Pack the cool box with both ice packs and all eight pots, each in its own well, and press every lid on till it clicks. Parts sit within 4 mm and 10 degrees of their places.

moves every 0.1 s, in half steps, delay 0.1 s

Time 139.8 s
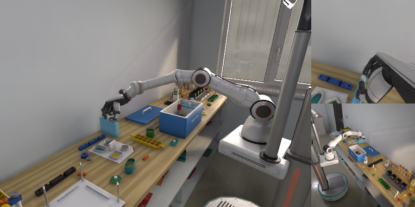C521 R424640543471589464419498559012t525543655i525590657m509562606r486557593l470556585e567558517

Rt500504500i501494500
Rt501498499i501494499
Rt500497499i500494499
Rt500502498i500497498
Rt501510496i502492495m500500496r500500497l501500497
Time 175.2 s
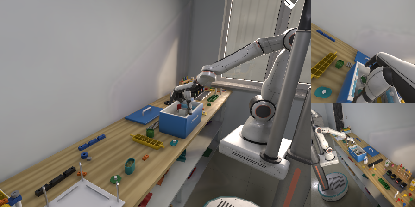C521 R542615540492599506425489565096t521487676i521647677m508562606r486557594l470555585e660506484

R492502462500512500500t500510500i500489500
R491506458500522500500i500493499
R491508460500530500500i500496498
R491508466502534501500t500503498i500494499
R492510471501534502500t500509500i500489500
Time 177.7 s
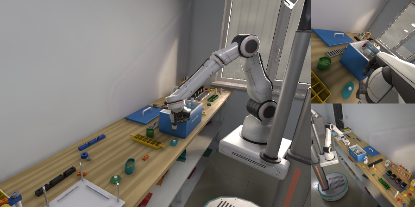C521 R535638516505599516531483594007t525545654i525586656m509561604r486557593l470555584e605513485

Rt501506498i501495498m500501497r500501496l500501497
Rt500501500i500501500m500500501r500500501l500500501
Ri499502501r500500502
hold
hold
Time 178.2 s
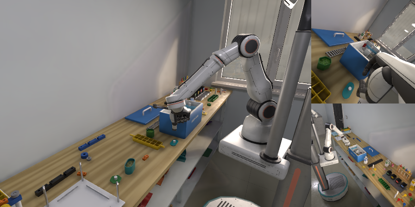C521 R535638516505599516531483594006t525547654i525587656m509562605r486557594l470555585e605513485

R502518501
R502542499
R502562499
R502570499
R502572501
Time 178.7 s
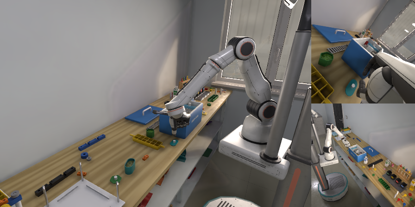C521 R535650516506598516531483594006t525546654i525587656m509562606r486557594l470555585e597518483

R502566501
R502552501
R502536501
R502524501
R502514501
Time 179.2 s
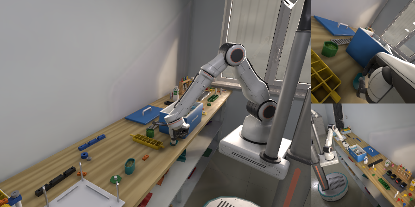C521 R535663516506598516531483594006t525546654i525587656m509562606r486557594l470555585e589524482

hold
R502500501
Rt499503500i500497500
Rt500505500i501495500
hold
Rt500503500i501495500
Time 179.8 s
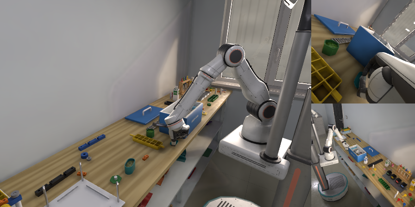C521 R535664516505599516531483594003t524549654i525585657m509562605r486557594l470555585e589524482

Rt500498500i500499500
Rt500500499i500498498m500500498r500500498l500500498
Rt500503498i500496497m500499495r500500496l501500496
Rt501505498i501496498r500500496l501501496
R502498501t500503499i500498500m500500495r500500496l501501496
R502494501m500500495r500500496l501501496
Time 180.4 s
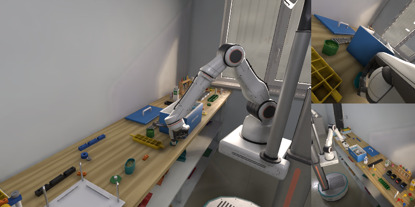C521 R535664516505599516531483594000t524551654i526581656m509561601r486557590l470556581e589524482

R502488501r500500496l500501497
R502482501t501503499i501497499m500501497r500501497l500501497
R502480501
R502486501t501504499i501497499m500501498r499502498
Ri500496499m500501497r499501497l500501498
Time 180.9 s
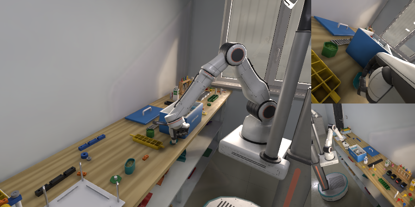C521 R535661516505599516531483594000t525552653i526580656m509562595r486558585l470557576e591522482

R502498501t500505499i500495498m500501496l500501498
Rt500505498r500501497l500501497
R502494501t500506498i501494497m500501497
R502472501r500502498
R502444501500498500500r500502498
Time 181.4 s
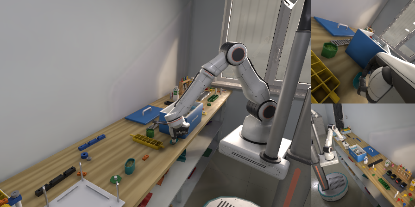C521 R535659516506599516531483594000t524552654i526580657m509564590r486559581l469559573e592521483

R501414498500496500500
R499392496498494499500
R488384482498492499500
R476386468498492499500
R458400449498492499500
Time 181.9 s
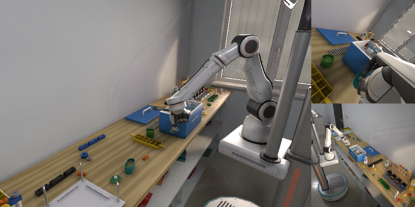C521 R533634513504599515525484595000t524552654i526580657m509564590r486561580l469559573e609512484

R444420434498490501500
R435448419496490501500
R427468411496488501500
R424484408496488501500
R421494405496488501500
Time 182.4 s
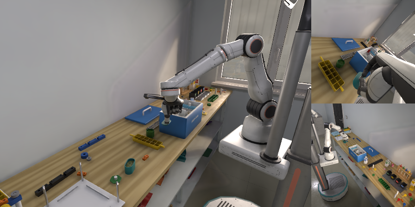C521 R516618493502599513517487598000t524552654i526580657m509564589r486561580l469559573e603515477

R421500405496488501500
R421506403496488501500
R425516406493488502500
R424530408493488502500
R432552418495490503500
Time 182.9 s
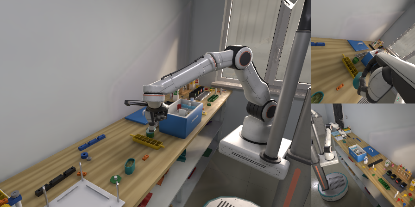C521 R496619470502599510507489599000t524552654i526580657m509564589r486561580l469559573e589527468

R440574427495490503500
R456590448495490503500
R474594468495492503500
R488580484
R496558493
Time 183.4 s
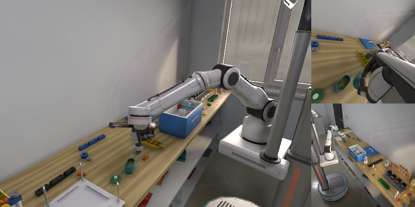C521 R482640453502600508499492600000t524552654i526580657m509564589r486561580l469559573e575547458

R499530498497498503500
hold
hold
hold
hold
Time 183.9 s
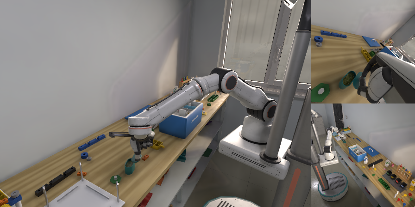C521 R481646452500600507499493600000t524552654i526580657m509564589r486561580l469559573e575548457

hold
hold
R485506502502502501500t502510495i502491495m500500501r500500501
R466514501501506502500t502516492i503486492
R462522502501506502500i503485492r499500500
R470520502502504501500t502517492m500500499
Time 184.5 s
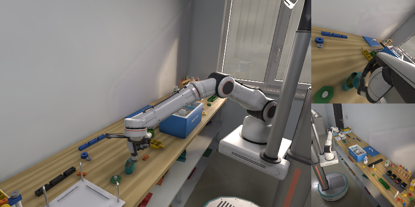C521 R476649453500600508502492600000t525553654i526580657m509564590r486561581l469559573e571557456

R483518501i503484491r500500499
R493516502499502502500
R499512502
R502512501
R502522501
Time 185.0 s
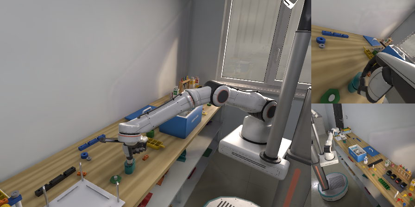C521 R473653453500600508503492600000t525553655i526580657m509564589r486561580l469559573e568563456

R502530501
R504538501
R504542501
R503542503
R503538503
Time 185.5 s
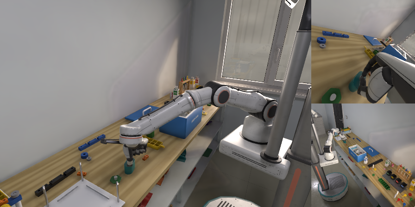C521 R473655453497600508504492600000t525553653i526582655m509564589r486561580l469559573e568564455

R503516503
R503496503
R503482503
R503474503
R505476504t502515492i502486492
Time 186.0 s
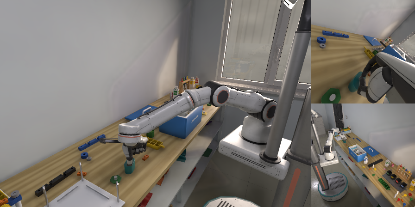C521 R472653453499600508503492600000t525553655i527580657m509564589r486561580l469559573e568563456

hold
R502496501
R502496501t502513493i503487494m500500501
hold
Rt501511494i502489494m500499502r500500501l501500501
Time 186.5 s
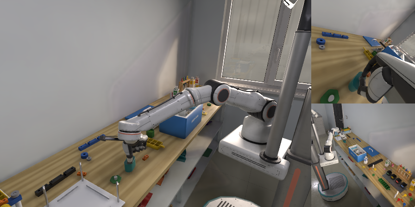C521 R473651453500600508503492600000t525553655i527579657m509564590r486561580l469559573e568562456

hold
R504496501i501490494m500499502r500499502l501499502
hold
Rt501512493i502489493
hold
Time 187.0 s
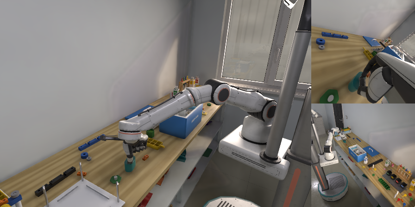C521 R473650453500600508503492600000t524553655i526579657m509563592r486560582l469558575e569561456

Rt502514493i503488493
hold
R502482501t502514492i503486492m500501499r499501498l500501499
R504458501t501513493i501488493m500501498l500501498
R503424503t502512494i501489494m500501497r500501498
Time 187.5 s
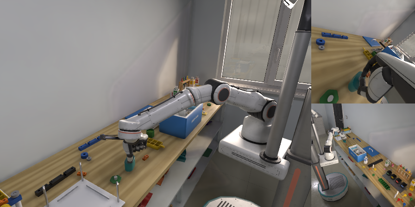C521 R473646453499600508503492600000t524552655i527579657m509563591r485561581l469559573e569559456

R509398507500504500500t501511494i501490494r500501498
R514380516500506500500t501510495i502491495
R526378532501506498500
R539392553501508498500t501509495
R555412572501508498500
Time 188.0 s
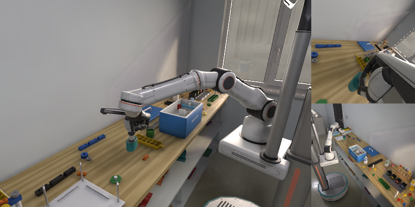C521 R478618459500600508508492599000t524552655i526579657m509564589r486561580l469559572e576544461

R569436588501508498500l500501500
R578460601501510498500
R579480603501510498500i501492496
R580492606501510498500l501500500
R580498606502510499500
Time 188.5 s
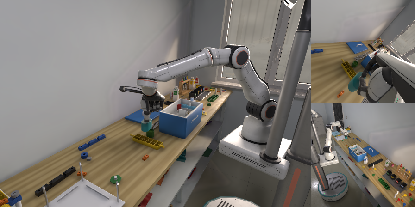C521 R497608485500600506515494599000t524552655i526579657m509564589r486561580l468560572e594521476

R581500604502510499500
R583500604501510496500
R580500606501510496500
R580500606502510499500
R580498606502510499500
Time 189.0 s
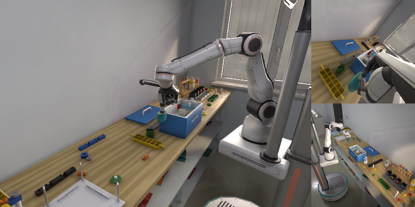C521 R518608512501600506523494597000t525552655i526579657m509564589r486561580l469560572e612510487

R581498604502510499500
R583500604502510499500
R583500604502508499500
R581500604503508497500
R578500601503508497500
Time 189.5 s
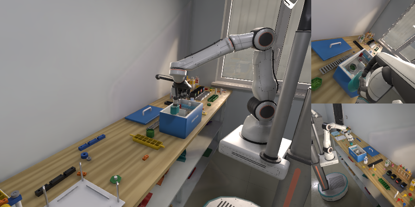C521 R540608540502600506531494595000t524552655i526579657m509564589r486561580l469560572e628505492

R573500595502506499500
R563500580502504499500
R547500561
R529500537
R514500516
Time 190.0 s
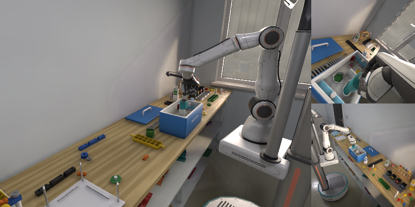C521 R553608558502600505533494594000t525552655i526579657m509564589r486561580l469560572e637504493

hold
hold
hold
hold
hold
R502500501
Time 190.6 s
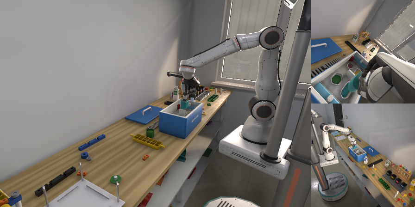C521 R554608559503600506534493594000t525552655i526579657m509564589r486561580l469560572e636504493

hold
hold
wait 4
R503512497t500508496
R506528493499498502500
R507546496499496502500
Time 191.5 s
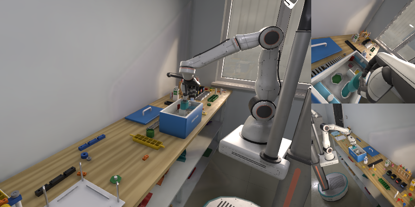C521 R554612558502600506533493594000t524552655i526579657m509564589r486561580l469560572e636504493

R507556498
R504560499500498500500
R500552500
R502540501
R502524501
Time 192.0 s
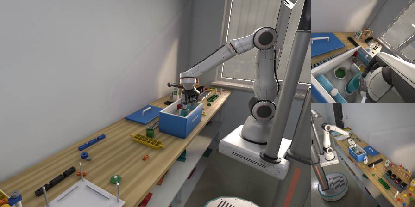C521 R555625558503600506531493595000t524552655i526579657m509564589r486561580l469560572e630505495

R502510501
hold
hold
hold
hold
R504502499
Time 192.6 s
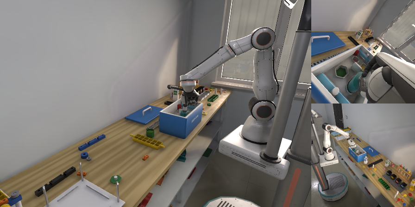C521 R555628558502600506531493595000t524552655i526579657m509564589r486561580l469560572e628505495

R504506501
R502508501
R502510501
R502510501
R502510501
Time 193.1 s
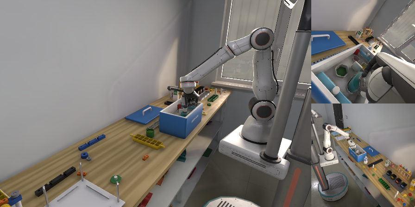C521 R555630558502600506531493595000t524552655i526579657m509564589r486561580l469560572e627506496

R502508501
R502508501
R502510501
R502510501
R502498501
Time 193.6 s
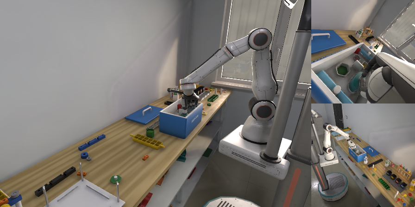C521 R555633558502600506532493595000t524552655i526579657m509564589r486561580l469560572e625506496

hold
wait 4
Rt501507497
Rt500503498i500497498
Rt500499500i500501500
hold
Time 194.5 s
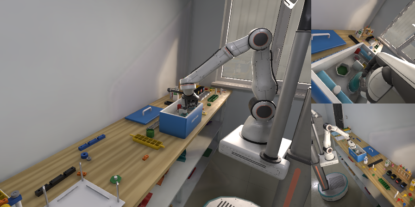C521 R555633558502600506532493595000t524552655i526579657m509564589r486561580l469560572e625506496

Rt500498500i500502500
Rt500497500i500503500
Rt500493500i499508500m500498507r500500504l500499502
Ri499508500m500497510r500497508l501497507
Ri499505500m500498511r500498505l501498505
Rm500500508r500498507l501498507
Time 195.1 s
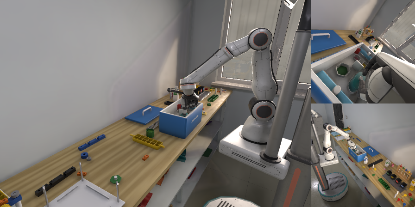C521 R555633558502600506532493595009t524545655i525589657m509561599r486559586l469557578e625506496

Rm500500503r500498507l501499506
Rm500500503
Rm500501503r500500503
Rr500500501l500500501
R502498499r500500501
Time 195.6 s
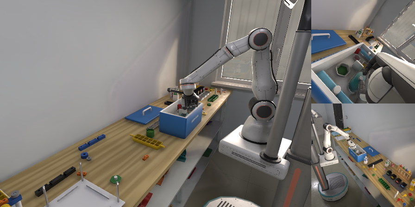C521 R555633558502600506532493595010t524544655i525589657m509562605r486557593l470556584e625506496

R509484507
R517464519
R538458544501504502500
R560464569501512504500
R575474588500518506500
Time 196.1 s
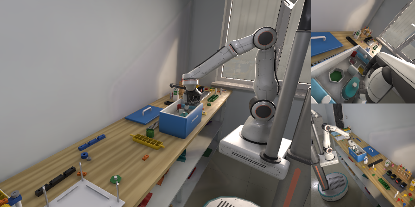C521 R562625567501600506535494593010t524544655i525589657m509562605r486557594l469556584e633505495

R581484596502520507500
R583492596505524505500
R581496596507526506500t500501500i500499500
R581500596507526506500t500502499i500498499
R581500596507528506500t500501500i500499500
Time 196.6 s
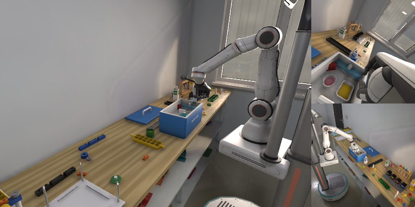C521 R583623592495600508554496584009t524545655i525589657m509562605r486557594l469556584e637504497

R581500596509528507500t500501499i500498499
R581504596509528507500t501504498i501495498m500500497r500500497l501500498
R580516591509528505500t501507497i501492497m500499495r500500496l501501496
R575530588509528505500t500499501i500501501m500500499r500500499l501500500
R568554582509526505500i499503502m499500503r500500503l500500502
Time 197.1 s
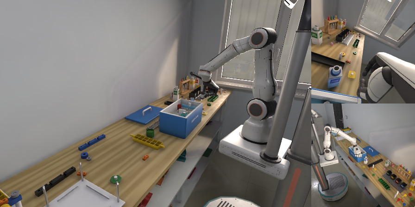C521 R604626617491599514574497567001t525550653i526583655m509561601r486557591l470556582e633506509

R559576571507524504500r500500503
R542594549508522502500l500499502
R527600530508518502500
R513586514506512502500
R505564505t500501500
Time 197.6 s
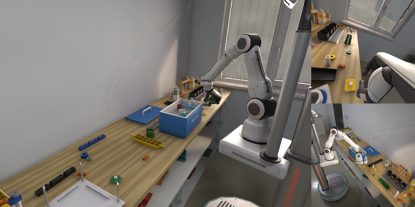C521 R615649630490598520584498554007t524546655i525587657m509561605r486557594l470555585e626515529

R500536500
hold
hold
hold
R501500498
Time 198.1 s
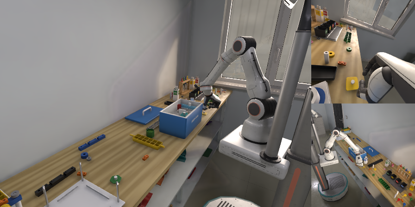C521 R615654630491597521585497553006t524546655i525587657m509561605r486557594l470555585e625517532

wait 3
Ri501500500
hold
hold
Ri499500500
hold
R501498498
hold
hold
R490510507
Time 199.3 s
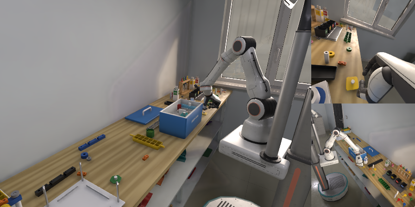C521 R615654630491597521585497553007t524546655i525587657m508561605r486557594l470555585e625517532

R479522517
R474530520
R479532517
R489532509
R497526503502502501500
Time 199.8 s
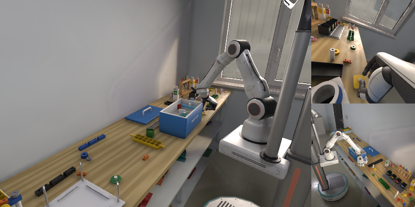C521 R609661634491597520585497553007t524546655i525587657m508561605r486557594l470555585e620522538

R501514498
hold
R501498498
Rt500503500i500497500
Rt500505500i500495500
Ri500495500
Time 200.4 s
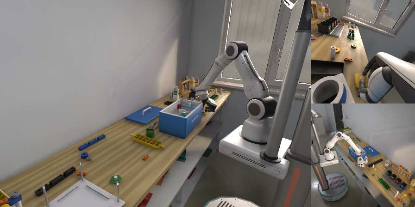C521 R609664634491597521585496552004t524548655i525586657m508561605r486557594l470555585e619524541

Rt500503500i501494500
Rt500499500i500497499
Rt500500499r500500499l500500499
R501498498t501503498i501497497m500501497r500500497l501501497
R501494498m501500496r500500496l501501496
